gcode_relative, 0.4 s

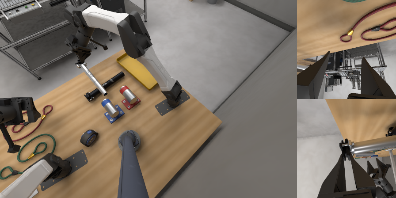R 498 10 112, -4 74 -67, -98 -15 -11, 17. L 310 313 110, 58 -16 -80, 44 89 15, 75. Camera -108 -33 624, 37 -24 -90, -54 -84 0

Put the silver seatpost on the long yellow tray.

T1 G91 G1 X9.7 Y-79.1 Z3.1 A-5.7 B-0.2 C-0.1 S6.6
